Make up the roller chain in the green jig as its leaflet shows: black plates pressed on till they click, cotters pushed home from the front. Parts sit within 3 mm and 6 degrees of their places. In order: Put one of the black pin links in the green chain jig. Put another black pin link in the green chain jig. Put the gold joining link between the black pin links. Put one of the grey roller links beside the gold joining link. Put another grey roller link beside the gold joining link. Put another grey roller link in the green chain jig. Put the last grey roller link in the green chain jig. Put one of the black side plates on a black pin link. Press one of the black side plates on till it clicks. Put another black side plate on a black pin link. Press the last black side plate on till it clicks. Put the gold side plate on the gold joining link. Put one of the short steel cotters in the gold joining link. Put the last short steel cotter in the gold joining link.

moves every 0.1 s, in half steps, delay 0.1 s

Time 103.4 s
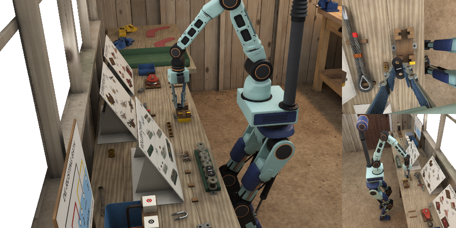C527 R504719706500600501597500526024e563584689

R530498384499506498500
R530498382499506498500
R532500381499506498500
R530500382497506500500
R530500382497506500500
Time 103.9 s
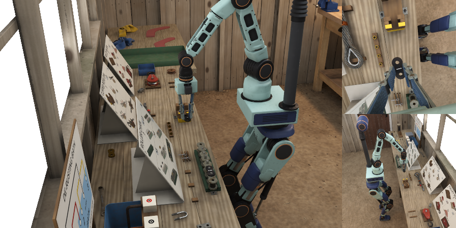C527 R512719674500600501598500520024e570583681

R530500382497506500500
R530498382499506498500
R530498382500506500500
R529500380498506501500
R530502382497506500500
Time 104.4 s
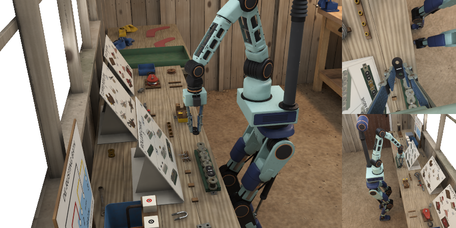C527 R520719641500600501599500515024e572585670

R529506393497506500500
R519520427497504500500
R510534463
R501526487
hold
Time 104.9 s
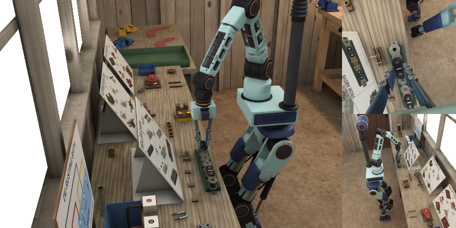C527 R525724621500600500599500511024e570589660

R500500500
hold
hold
R500506503500502500500
R500514503
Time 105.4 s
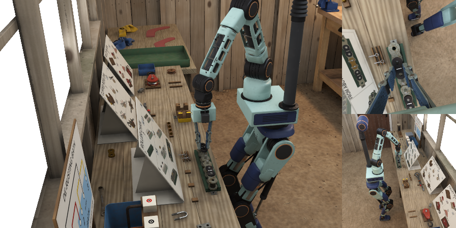C527 R525725621500600500599500511024e570589660

R498516501
R500512500
R500510500
R500510500
hold
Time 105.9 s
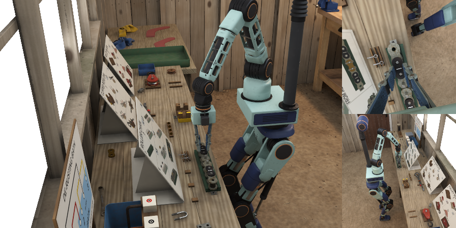C527 R525728621500600500599500510024e568591658

hold
R500502500500500500510
R500502500500500500509
hold
hold
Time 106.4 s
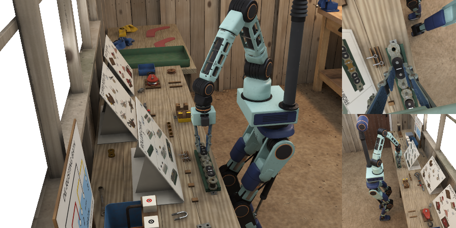C527 R525729621500600500599500510033e568591658

hold
R501492502
R501484502500500500480
R500486500
hold
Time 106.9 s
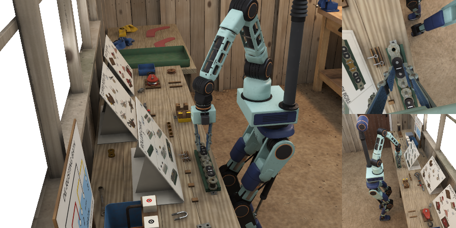C527 R525726621500600500599500510016e569590659

hold
R500502500
R500508500
R500514500
R500518500
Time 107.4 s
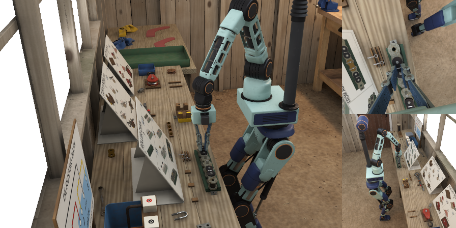C527 R525727621500600500599500510013e569590658

R500522500
R500528500
R500534500
R500534500
hold
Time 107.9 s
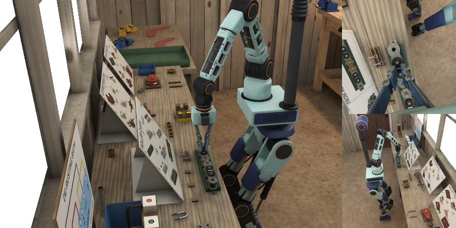C527 R525728621499600500599501510013e568590658

hold
R500510500
R496482501502500499503
R482446506
R467414512497498500507
R442410519
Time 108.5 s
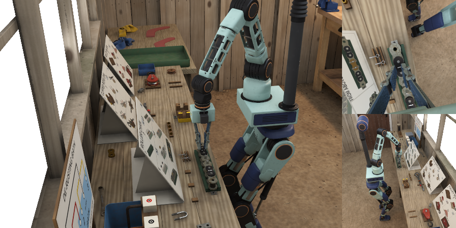C527 R522720622500600501599500510018e571587663

R424416525500498500505
R416420527500496500500
R416422527500496500506
R414424528
R414426528501496502505
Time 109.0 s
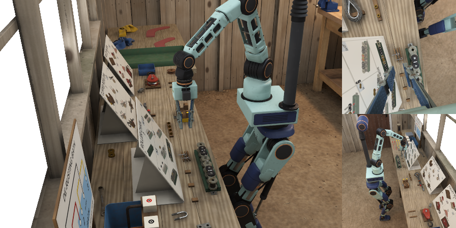C527 R502697629500600499599500513032e568586669

R414424528
R415422529500496500505
R417426528
R416424527500498500506
R417426525501496502500
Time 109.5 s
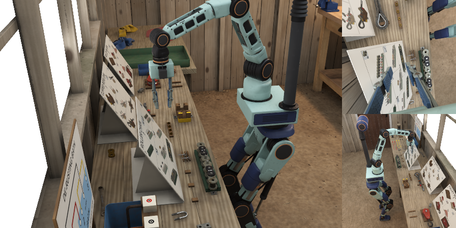C527 R479676637500600500599500516044e558590669

R423432524
R437446519500498500500
R455462513
R477482506
R493496500501500502503
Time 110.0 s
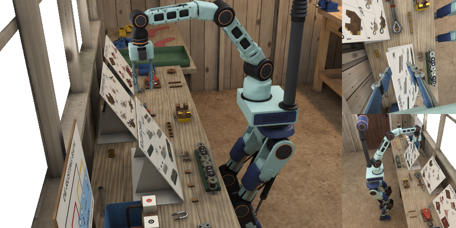C527 R462662642501600500598500518048e546598668

R500500497501500502503
hold
hold
hold
B504499500
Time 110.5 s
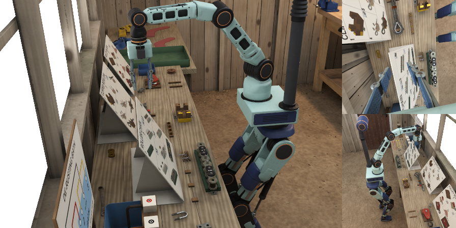C527 R462661642500600500598500518051e546598668

B516496500
B531492500
R494504502499500498500 B540490500
B539490499
B528493499
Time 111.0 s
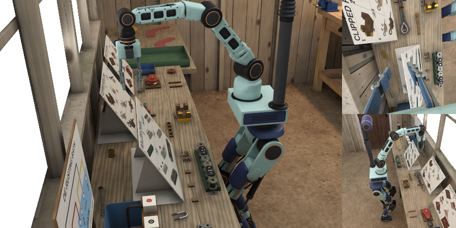C527 R446662645500600500598500518051e531598671

B512497500
hold
hold
R500500500
hold
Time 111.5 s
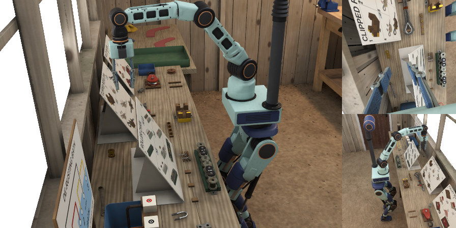C527 R444661645500600500598500518051e528598671

hold
R500504500
R492522499
R483546497
R475574496
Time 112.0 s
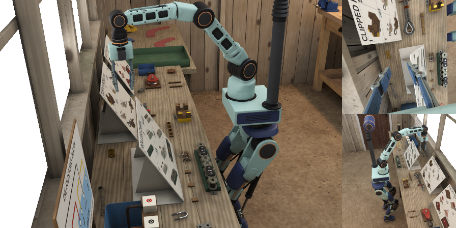C527 R442666645500600500598500518051e526599671

R469594495
R465604496
R463606497
R463606497
R464608494
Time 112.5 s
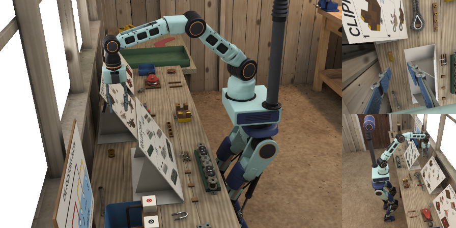C527 R433694644501600500598499518051e516609667

R464606494
R465606496
R469598498
R476590498
R485572496
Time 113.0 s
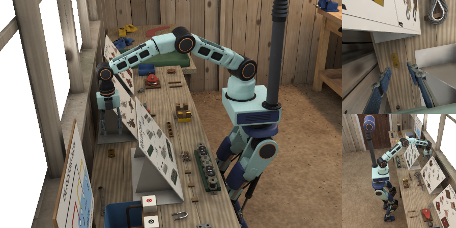C527 R424721643501600500598499518051e505625664

R493550497
R497524500
R501508502
hold
hold
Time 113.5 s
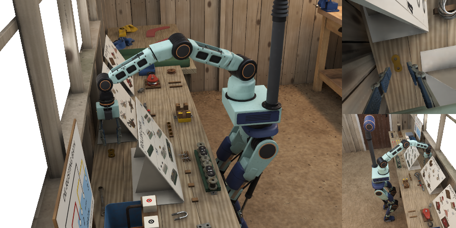C527 R424728643500600500598500518051e504629664

R496522498
R492544499
R490554500500502500500
R490548500
R494536499
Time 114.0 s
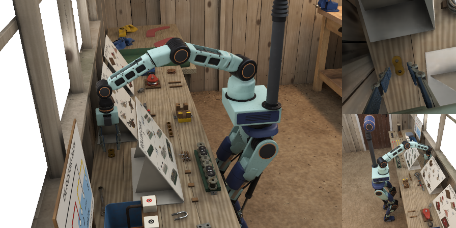C527 R422738643500600500598500518051e501635663

R497522500
R500510500
hold
R500502500500500500497
R500502500500500500464
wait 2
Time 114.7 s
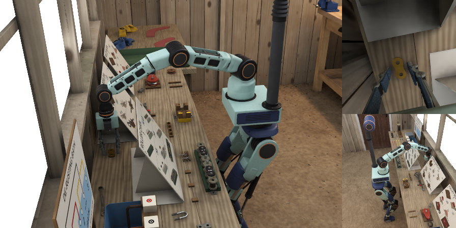C527 R421741642500600500598500518051e500637663

hold
R500502500
hold
hold
hold
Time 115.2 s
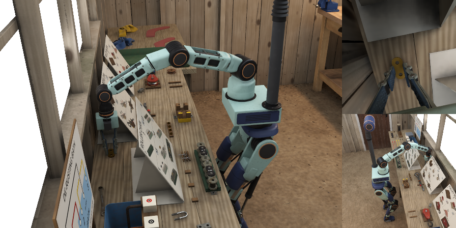C527 R421741643500600500598500518024e500637663

hold
hold
R500474500
R501444502
R505414504500496500500
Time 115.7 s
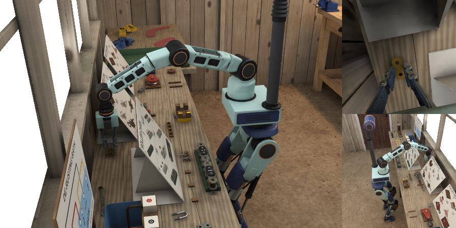C527 R422736643500600500598500518024e501634663

R514404509500492500500
R528412522500482500500
R545426534500472500500
R556434543500466500500
R561436547502462499500
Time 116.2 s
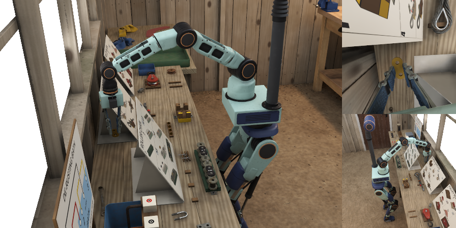C527 R431714650499600499593501536024e512613669

R565442549500460497500
R571446550500458497500
R576454554502456499500
R585460552502452499500
R595472542502444499500
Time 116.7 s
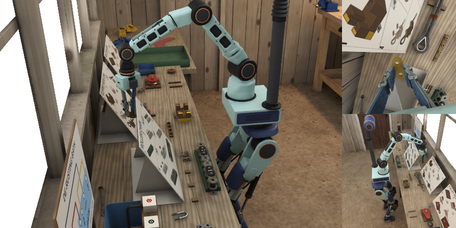C527 R450700663499600499571501570024e530593680

R602482525502436499500
R605496495502428499500
R604506469502424499500
R597514450503422498500
R589520435502422499500
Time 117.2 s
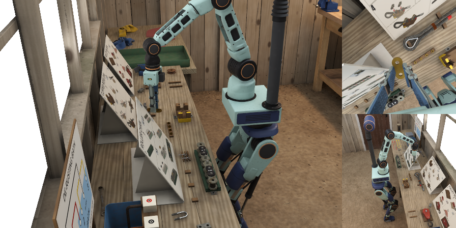C527 R478699660499600500512500599024e549583687

R585524423500422497500
R582528419500422497500
R580530413499420498500
R576530408497420500500
R574530407500420500500
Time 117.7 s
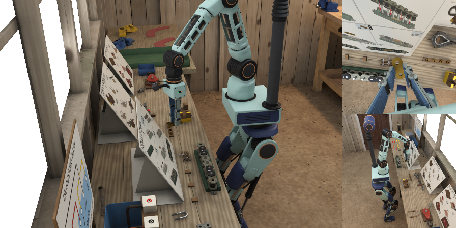C527 R500707638500600500441500581024e553582683

R574532407500420500500
R574532404499420498500
R572532406499420498500
R568530406497422500500
R564532411497426500500
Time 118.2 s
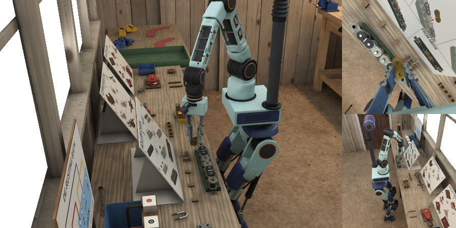C527 R519716612500600500402500518024e548587671

R549534435498446501500
R529536462500468500500
R511522485499486498500
hold
hold
